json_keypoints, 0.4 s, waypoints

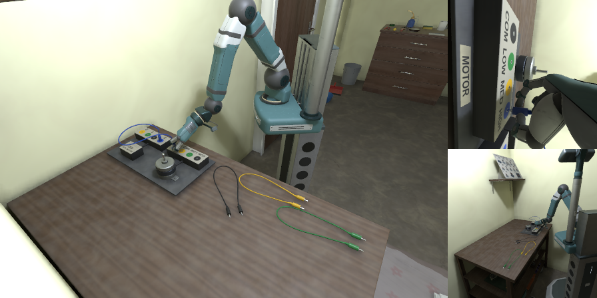R 529 238 71, 75 -18 -63, 29 95 8, 1, tips 16 33 107, 27 55 110, 7 45 63. Base. Camera 328 1087 667, -2 -80 -60, -100 3 -2
{"arm": {"points": [438.5, 259.3, 146.9, 525.9, 228.1, 70.0, 532.0, 248.5, 71.7], "thumb": [16.0, 33.4, 106.6], "index": [27.1, 54.7, 110.0], "middle": [6.7, 44.8, 63.0]}, "base": [0.0, 0.0, 0.000]}

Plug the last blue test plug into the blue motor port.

{"arm": {"points": [437.3, 258.2, 146.3, 524.5, 227.3, 69.3, 530.3, 246.4, 70.8], "thumb": [20.1, 36.5, 104.8], "index": [21.3, 43.7, 101.6], "middle": [6.7, 44.3, 63.7]}, "base": [0.1, 0.0, 0.000]}
